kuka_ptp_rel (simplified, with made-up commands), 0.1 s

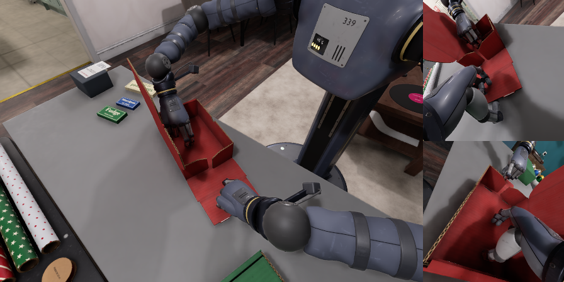R joints 63 47 -72 96 97 -60 -47, 519 -136 17, 1 0 -100, 7 100 0, 67, tips 15 7 124, 24 88 125, 6 89 125, -10 40 65, -21 39 58. L joints 65 54 -82 99 109 -48 -55, 498 152 3, 1 -12 -99, -11 99 -12, 26, tips 16 -19 107, 16 -75 107, 6 -44 74, -10 -40 66, -22 -39 60. Torso joints 592. Base. Camera 644 337 526, -28 -59 -75, -88 47 -5

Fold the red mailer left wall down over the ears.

R: PTP_REL {A1 0.00, A2 -0.08, A3 0.00, A4 -0.18, A5 0.06, A6 -0.04, A7 -0.10}
R: GRIP(71.9)
L: PTP_REL {A1 -0.11, A2 -0.75, A3 -0.24, A4 -0.48, A5 -0.57, A6 0.10, A7 0.15}
L: GRIP(25.5)
